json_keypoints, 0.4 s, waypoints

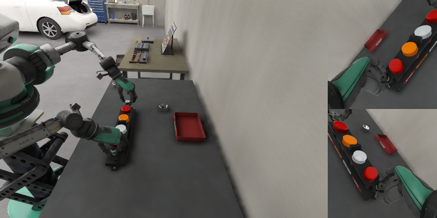R 528 -173 86, 0 0 -100, 89 45 0, 31, tips 15 24 124, 23 70 125, 6 70 125, -10 40 63, -21 39 58. L 528 171 86, -1 1 -100, -94 33 1, 32, tips 15 -23 125, 24 -70 126, 6 -70 125, -10 -40 64, -22 -40 56. Base. Camera 690 -605 596, 5 81 -58, 100 -2 5
{"right": {"points": [527.9, -172.7, 206.3, 505.1, -184.4, 86.3, 550.8, -161.1, 86.3], "thumb": [15.5, 23.6, 124.0], "index": [23.5, 69.7, 124.8], "middle": [5.9, 70.2, 124.8], "ring": [-9.8, 39.8, 63.0], "little": [-21.2, 38.9, 58.3]}, "left": {"points": [529.6, 169.6, 206.4, 503.9, 179.5, 86.7, 553.0, 162.1, 86.1], "thumb": [14.6, -22.9, 124.7], "index": [23.9, -70.3, 125.7], "middle": [5.8, -69.7, 124.8], "ring": [-9.7, -40.1, 63.7], "little": [-21.9, -39.8, 56.2]}, "base": [0.0, 0.0, 0.000]}

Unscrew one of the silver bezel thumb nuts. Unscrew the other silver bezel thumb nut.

{"right": {"points": [529.3, -172.6, 205.9, 505.1, -165.3, 85.8, 554.5, -179.0, 86.0], "thumb": [15.6, 23.4, 124.0], "index": [23.7, 69.2, 124.8], "middle": [5.9, 70.4, 124.8], "ring": [-9.8, 39.8, 65.0], "little": [-20.7, 39.1, 59.0]}, "left": {"points": [530.3, 170.9, 205.6, 517.6, 194.4, 85.8, 542.2, 148.6, 85.5], "thumb": [14.7, -23.2, 124.9], "index": [24.0, -70.2, 125.7], "middle": [5.0, -69.1, 125.0], "ring": [-9.7, -39.9, 65.0], "little": [-21.4, -39.7, 59.1]}, "base": [-0.1, 0.0, 0.000]}
